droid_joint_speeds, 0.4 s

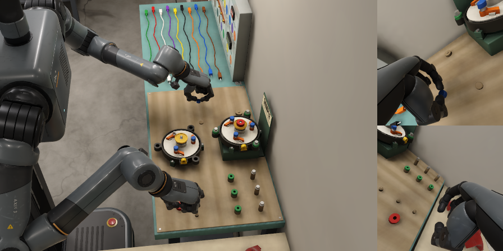R joints -17 39 -7 142 19 -79 30, 429 -279 117, 0 0 -100, 100 1 0, 9, tips 17 28 108, 26 64 109, 6 44 75, -13 40 67. L joints 8 40 -34 118 7 -75 55, 528 199 45, 0 0 -100, -99 -13 0, 2, tips 17 -32 108, 25 -57 109, 6 -44 64, -13 -41 58. Torso joints 725. Base. Camera 367 -922 1148, 7 67 -74, 99 -10 1

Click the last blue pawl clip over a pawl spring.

[0.00, 0.00, 0.00, 0.00, 0.00, 0.00, 0.00, 0.91, 0.000, 0.000, 0.000, 0.000, 0.000, 0.000, 0.000, 0.000, 0.000, 0.000, 0.000, 0.000, 0.04, -0.45, -0.43, 0.21, -0.61, -0.73, 0.50, 1.00, 0.000, 0.000, 0.000, 0.000, 0.000, 0.000, 0.000, -0.003, -0.001, 0.000, -0.003, -0.004, 0.001, 0.000, 0.000, 0.000]
